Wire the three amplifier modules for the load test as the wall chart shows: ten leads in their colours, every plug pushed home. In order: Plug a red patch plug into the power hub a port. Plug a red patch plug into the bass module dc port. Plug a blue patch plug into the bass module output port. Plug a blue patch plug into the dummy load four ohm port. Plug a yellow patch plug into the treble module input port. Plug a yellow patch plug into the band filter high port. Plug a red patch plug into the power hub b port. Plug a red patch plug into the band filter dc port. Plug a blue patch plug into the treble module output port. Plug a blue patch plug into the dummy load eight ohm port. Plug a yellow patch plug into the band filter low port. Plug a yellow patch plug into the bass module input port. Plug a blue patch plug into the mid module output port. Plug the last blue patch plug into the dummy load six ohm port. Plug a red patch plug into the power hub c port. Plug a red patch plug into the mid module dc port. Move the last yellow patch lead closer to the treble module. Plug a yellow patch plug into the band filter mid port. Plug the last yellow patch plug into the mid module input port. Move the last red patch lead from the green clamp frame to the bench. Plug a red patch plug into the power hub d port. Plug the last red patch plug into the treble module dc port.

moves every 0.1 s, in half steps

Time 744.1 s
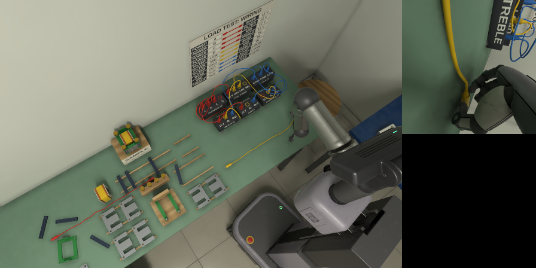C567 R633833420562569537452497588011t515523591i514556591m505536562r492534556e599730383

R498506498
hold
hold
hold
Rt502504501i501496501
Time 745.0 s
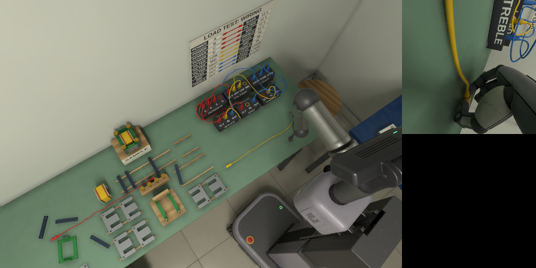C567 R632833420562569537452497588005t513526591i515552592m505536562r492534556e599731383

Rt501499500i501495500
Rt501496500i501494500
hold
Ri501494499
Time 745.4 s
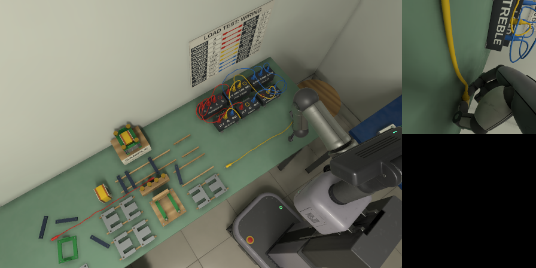C567 R632833421562569537452496587006t514524590i515548593m505536562r492534556e599731383

Rt500499500i501494499
Rt501504499i501496498r500500499
Rt501508497i502493495m500500498r500500497
Rt501511496i502491494m500500497
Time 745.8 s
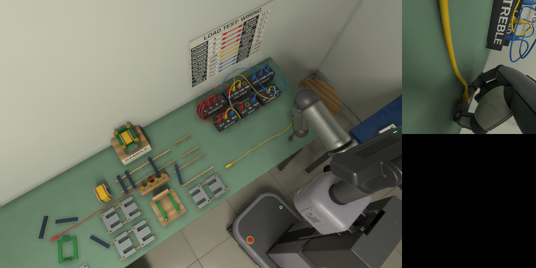C567 R632833420562569537452496588002t515526590i517546591m505536561r492534554e599731383

Rr500500498
R500500494m500500497r500500498
R500494494r500500498
R498480498m500500497r500500498
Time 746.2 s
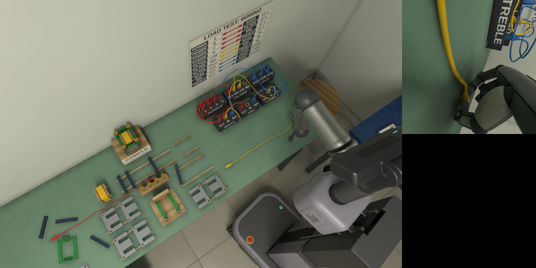C567 R632833420562569537452497588002t515527590i517546592m505536558r492534551e599730383

R492464502i500490495r500500498
R482448508500500500500t501505498i500493497m500500497r500500498e504446488
R474442510t501503499i499495498r500501498
R474448512
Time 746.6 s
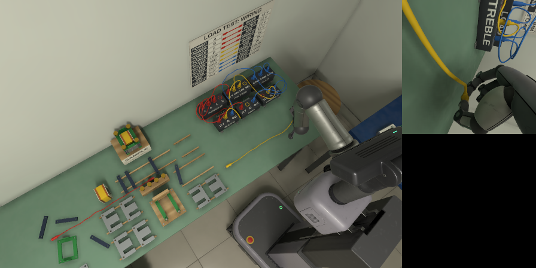C567 R630827421562569537452497588002t515526590i517545592m505536555r492534549e599724381

R482464508m500501499r500501499
Rr500501499
hold
hold
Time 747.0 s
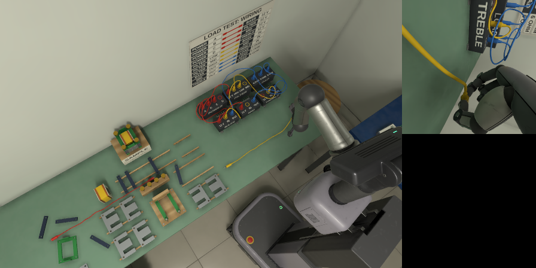C567 R628823422562569536452497588003t515526590i517545592m505537554r492535548e599719380

hold
R488482504500504510500t500505498i500495497
R476466512498510520500t501507497i501493495
R464446520498514532500i501492495
R456434525497518540500t501509496i501491495m500501499r500501499
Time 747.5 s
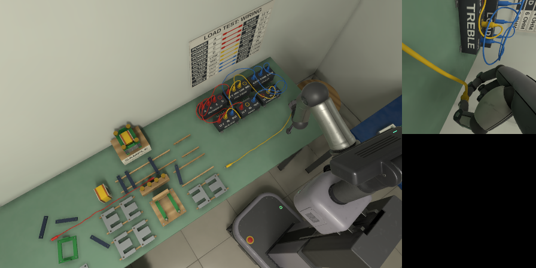C567 R626820424559573535454495589003t515526590i517545592m505537554r492536548e602714379

R452428529497518546500
R448428531497520548500
R446430533497520548500
R444434533497520548500
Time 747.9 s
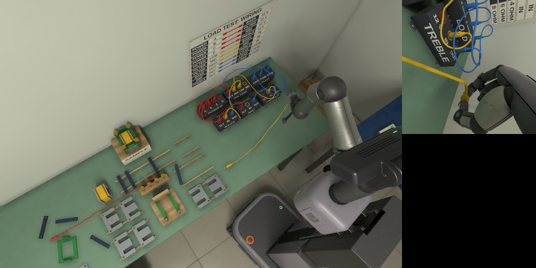C567 R618810428543586528466487593003t515526590i516545592m505538553r491536547e611701376

R442440535497520548500
R440446535497520548500
R438452537497520550500
R435456539499520550500t501510496i501490494
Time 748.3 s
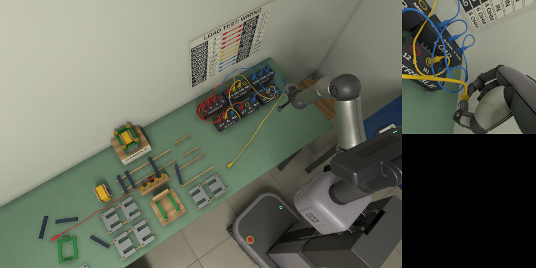C567 R607801434519596521482482597003t515526590i516545592m505538553r491537547e618695374

R433462539499518550500
R433468541499518548500t501512495i501488493
R431474541497518548500t502514493i500487491
R429478543497520548500t503515492i501486489
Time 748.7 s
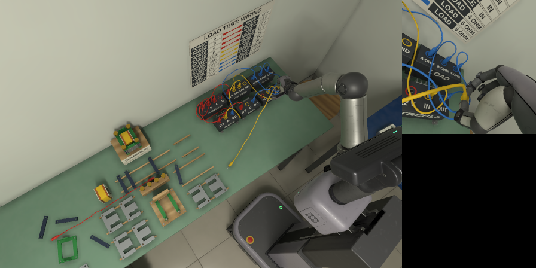C567 R598796439499598519495481598003t514527591i517545593m505538553r491537547e624695375

R425484543497520548500t503517491i502484488
R423488545497520550500t504519490i504483487e522538534
R423492545497520550500e522544538
R423494545497520550500e518550538
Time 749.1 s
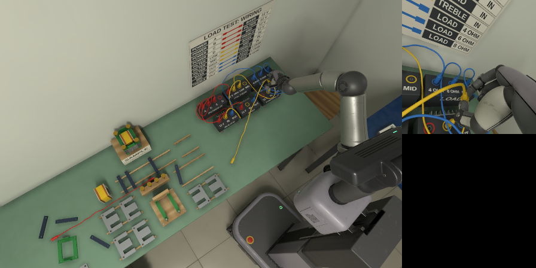C567 R583794447472594518512485598003t515526591i516545593m505538553r491537547e626700380

R423494545497520548500t503519489e510552536
R423496543497520548500
R421502543499520548500
R423512543499520548500
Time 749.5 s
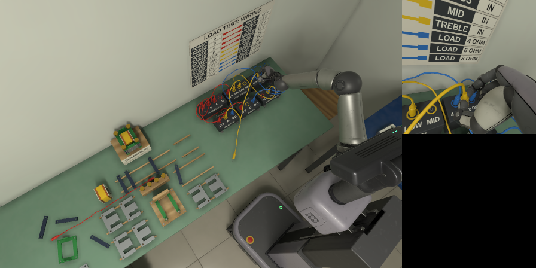C567 R570793454451585520526492596003t515526591i516545593m505538553r491537547e627708385

R433534539499518542500
R444556533498514536500
R464568520498510524500
R482568510
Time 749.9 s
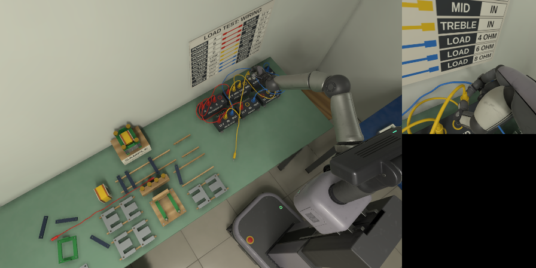C567 R560800460437574523535500594003t515526591i516545593m505538553r491537547e624721391

R494558502
R498544496t501515492i503486490
R500528496t501510495i502490494m500500499
Ri502491494
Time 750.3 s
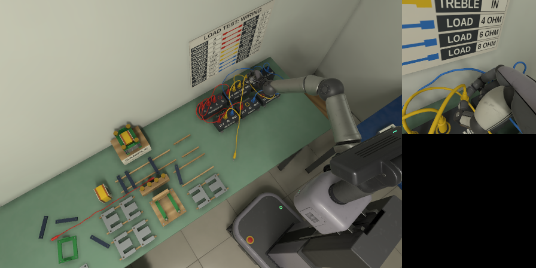C567 R559808460435572524536501593003t515526591i516545593m505538553r491537547e623728392

hold
Rt501509496
hold
hold
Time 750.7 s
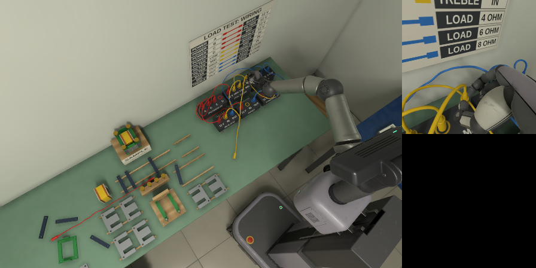C567 R559809461435572524536501593003t515526591i516545593m506538552r491537547e623729392

hold
hold
R498496496
hold
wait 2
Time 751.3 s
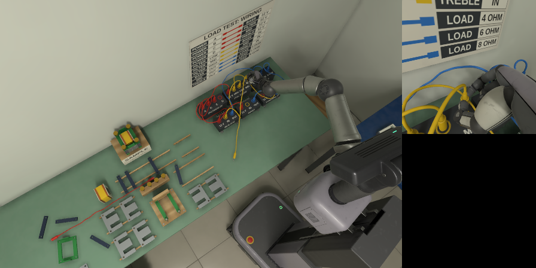C567 R559809460435572524536501593003t515526591i516545593m506538552r491537547e623729392

hold
R500500498506500500500
R500500498512500500500
R502502498514500500500
R500502498514500502500
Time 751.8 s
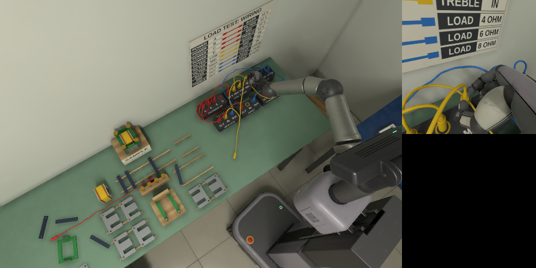C567 R559809460435571527536497593003t515526591i516545593m506538552r491537547e624730392

R500504498510500502500
R500506498
R500510498
R500512498
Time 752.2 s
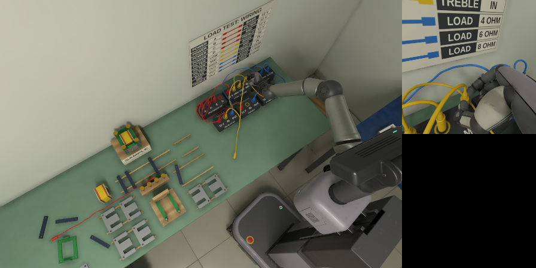C567 R559810461435570530536494593003t515526591i516545593m506538552r491537547e624732393

R500514498
R498514496
R500512496
Rt500510495i502490493m500500501
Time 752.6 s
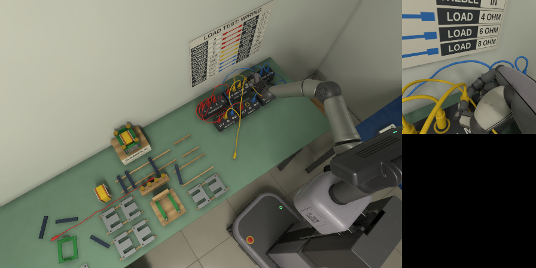C567 R559812461435569530536493593003t515526591i516545592m506538552r491537547e624734393

Rt500512494i502489492
Rt501514493i503487491
Rt501516492i502486490
Rt501517491i503484489
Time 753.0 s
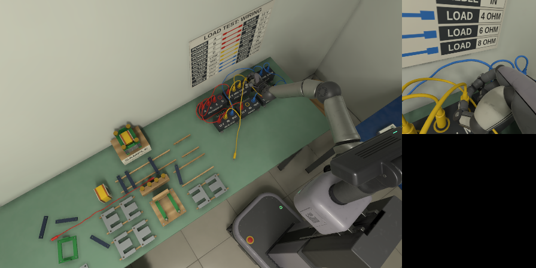C567 R559812460435569530536493593003t515526590i516545592m505538553r491537547e624734393

R498504498t502519489i504483487
R496508496
R496514496t502520489
R498518494
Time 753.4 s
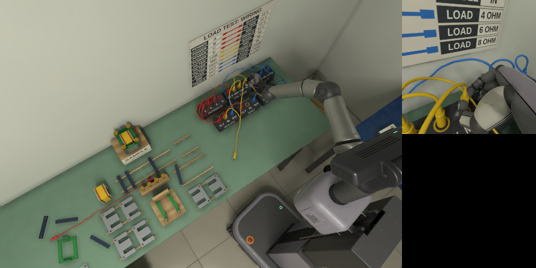C567 R559813461435569530536493593003t516526591i516545592m506538553r491537547e623735393

R500516494
R502518496
R500522500t501520489
R496524502
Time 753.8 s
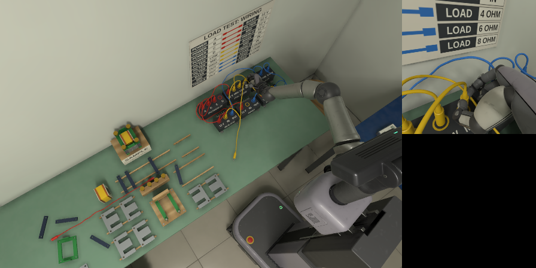C567 R560813461434569531536493593003t517526591i516545592m506538553r491537547e623736393

R494524500
R494524498
hold
R496514496
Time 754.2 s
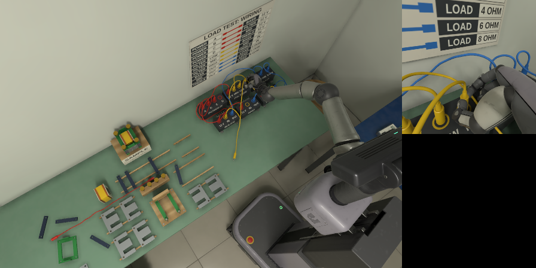C567 R559815461434569531536493593003t517526591i516545592m506538553r491537547e623737393

hold
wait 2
R496504496t499511495i502490494
R496496496t500500499i500499500
R496492496t500498500i500501500
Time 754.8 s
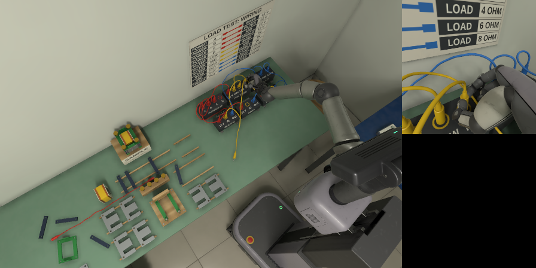C567 R559815461435569530536493593003t517526591i516545592m506538553r491537547e623736393

Rt500497500i499503500
R498490496t500496500i500504500
R500488496t499497500i499508500m500499502r500499502
R514480492t498501500m500499505r500499504
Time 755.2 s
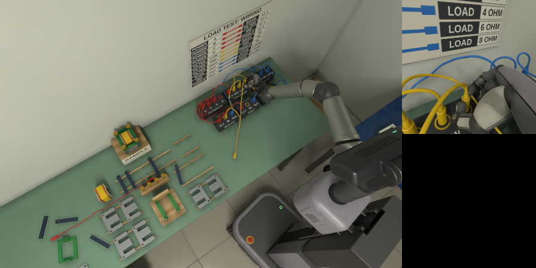C567 R559814460435570530536493593010t517522590i515550592m506538553r492536547e623735393

R528468486t498503500i499504500r500499504
R532444484m500500505r500499505
R526420484m500500505r500499504
R514396478502494498500i500499500r500499504
